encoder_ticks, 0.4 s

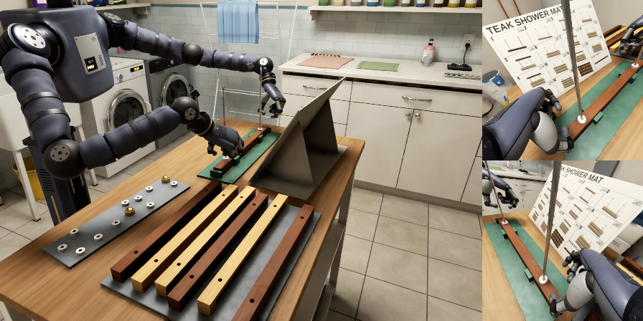R joints 36 33 -40 99 48 -63 35, 574 -102 83, -9 38 -92, 98 22 0, 42, tips 18 12 120, 17 88 123, 5 49 100, -10 41 66, -21 39 59. L joints 65 33 -60 44 104 -65 -34, 672 236 83, -23 -31 -92, -80 60 0, 19, tips 17 -23 106, 17 -71 108, 6 -43 74, -10 -40 66, -21 -39 60. Torso joints 756. Base. Camera 780 -1036 550, -15 88 -46, 99 16 -1
2462,2427,1588,3172,2599,1333,2447,42,18,12,120,17,88,123,5,49,100,-10,41,66,-21,39,59,2783,2420,1365,2549,3226,1312,1667,19,17,-23,106,17,-71,108,6,-43,74,-10,-40,66,-21,-39,60,756,0,0,2048

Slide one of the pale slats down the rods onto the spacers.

2462,2427,1588,3172,2599,1333,2447,96,16,-11,123,23,106,124,7,106,125,-10,40,65,-21,39,59,2782,2420,1365,2550,3226,1312,1667,19,17,-23,106,17,-71,108,6,-44,73,-10,-40,66,-21,-39,60,756,0,0,2048
